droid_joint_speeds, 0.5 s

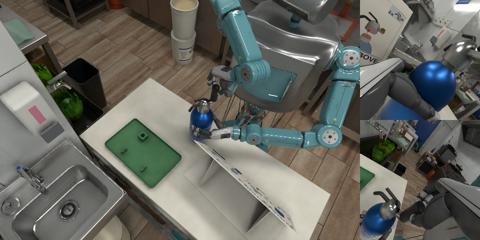R joints 149 4 -137 90 142 -107 170, 392 -164 326, -3 -9 -100, -50 -86 9, 24, tips 14 27 124, 24 66 125, 7 65 125. L joints 57 15 -83 88 37 -2 102, 428 -185 137, -33 -94 -12, -94 33 1, 94, tips 15 9 124, 21 -100 125, 4 -99 127. Torso joints 351. Camera 1001 -14 1030, -50 -24 -83, -46 89 2

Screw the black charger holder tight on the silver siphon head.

[0.13, 0.46, 0.50, 0.92, -1.03, 0.38, -0.92, 0.69, 0.000, -0.007, 0.001, 0.000, 0.005, 0.000, 0.000, 0.007, 0.000, 0.00, 0.00, -0.01, -0.01, 0.00, 0.01, 0.00, 0.17, -0.003, 0.000, 0.000, 0.000, 0.000, 0.000, 0.000, 0.000, 0.000, 0.002]
